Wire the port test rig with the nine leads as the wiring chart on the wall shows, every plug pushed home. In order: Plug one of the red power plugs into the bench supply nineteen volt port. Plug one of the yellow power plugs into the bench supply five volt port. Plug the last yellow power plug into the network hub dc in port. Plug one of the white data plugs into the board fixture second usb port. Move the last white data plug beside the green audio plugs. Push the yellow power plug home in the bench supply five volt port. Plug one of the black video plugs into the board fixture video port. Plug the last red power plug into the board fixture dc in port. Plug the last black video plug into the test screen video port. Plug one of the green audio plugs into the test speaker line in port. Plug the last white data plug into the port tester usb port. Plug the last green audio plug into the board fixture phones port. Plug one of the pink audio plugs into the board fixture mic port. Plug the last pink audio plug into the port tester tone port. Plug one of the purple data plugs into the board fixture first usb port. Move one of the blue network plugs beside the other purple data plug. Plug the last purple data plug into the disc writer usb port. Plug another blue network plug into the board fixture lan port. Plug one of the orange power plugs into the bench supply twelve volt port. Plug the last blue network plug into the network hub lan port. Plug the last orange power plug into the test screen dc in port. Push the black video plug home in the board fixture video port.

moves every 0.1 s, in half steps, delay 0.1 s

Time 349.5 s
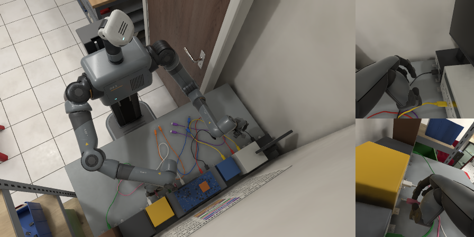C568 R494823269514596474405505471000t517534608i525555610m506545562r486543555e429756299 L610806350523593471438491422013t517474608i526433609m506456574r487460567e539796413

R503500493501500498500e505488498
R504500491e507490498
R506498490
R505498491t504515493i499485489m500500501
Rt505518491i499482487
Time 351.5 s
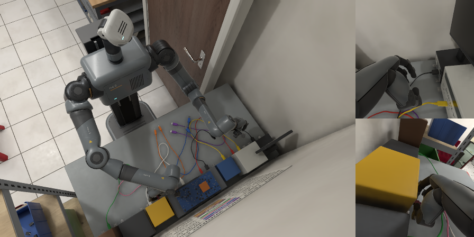C568 R498823263514596474404506471000t513536607i525556610m506545563r486543556e434753300 L609805350524593471438491422013t517474608i526433609m506456574r487460567e539796413

hold
hold
R509500488t505514493i499485490
R505500493t501500500i500499500
R503500499t500499500i500501500
R499500504500500500500t500498500i500502500
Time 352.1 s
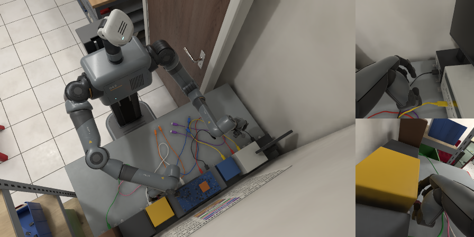C568 R498823263515595474405507471000t512536607i525556610m506545563r486543556e434753300 L609805350524593471438491422013t517474608i526433609m506456574r487460567e539796413

R493504512500504494500t500497500i500502500
R488508521499510487500t500497500i500502499
R482508523498512484500t502495500i500506498m500499504r500498504 L498498499
R483506521498512484500t504497500m500500506r500499505
R491504513500508489500t504498501i500503500m500500506r500499505 L498500499
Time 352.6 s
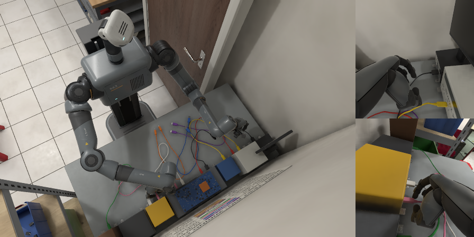C568 R495824267522593471404515478005t513531607i525562609m506544565r487542558e428755298 L610806350523593471438491422013t517474608i526433609m506456574r487460567e539796413

Rt503500501m500500506r500499506
Ri500499500m500500505r500499505
Ri500498500m500500504r500499504
R500498500m500500503r500499503
R502490501i500499500e501494503 L501490503e501490503
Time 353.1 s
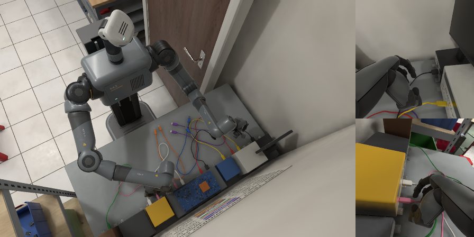C568 R495825268524593470404518480006t517530608i525562609m506544574r487541565e425755297 L610806349523593471438491422013t517474608i526433609m506456574r487460567e539796413

R502474501e501478503 L501474503e501474503
R500458500e500462500 L499458502e500462500
R498448499e499454497 L499448502e501458496
R498450499e499456497 L500450500e503458497
R500460500e500462500 L498460499e500460500
